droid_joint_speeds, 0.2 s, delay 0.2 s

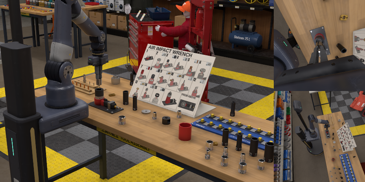R joints -10 15 116 0 49 -80, 358 51 173, 0 0 -100, 100 0 0, 9. Torso joints 575. Base. Camera -1069 -1582 833, 69 65 -33, 69 -73 0

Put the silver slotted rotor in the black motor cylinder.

[0.00, 0.01, 0.00, 0.00, -0.01, 0.00, 1.00, 0.000, 0.000, 0.000, 0.00]
